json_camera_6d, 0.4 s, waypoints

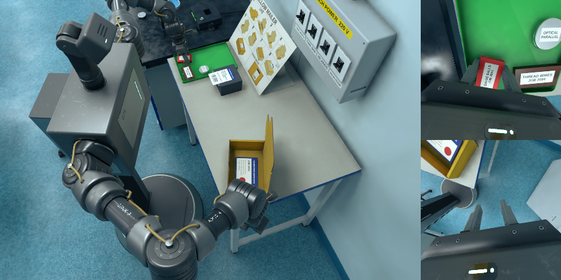R 125 266 1036, 7 40 91, 78 55 -30, 40. L -121 -440 1698, 26 49 83, 4 85 -52, 50. Base. Camera 2121, -5 -51 -86
{"right": {"position": [0.125, 0.266, 1.036], "rotation": [0.617, -0.738, 0.273, 0.783, 0.545, -0.298], "gripper": 0.040}, "left": {"position": [-0.121, -0.440, 1.698], "rotation": [0.964, -0.173, -0.204, 0.044, 0.855, -0.517], "gripper": 0.050}, "base": [0.000, 0.000, 0.000]}

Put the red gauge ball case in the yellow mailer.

{"right": {"position": [0.125, 0.266, 1.037], "rotation": [0.617, -0.738, 0.273, 0.783, 0.545, -0.298], "gripper": 0.040}, "left": {"position": [-0.123, -0.468, 1.652], "rotation": [0.963, -0.173, -0.205, 0.043, 0.855, -0.517], "gripper": 0.046}, "base": [0.000, 0.000, 0.000]}
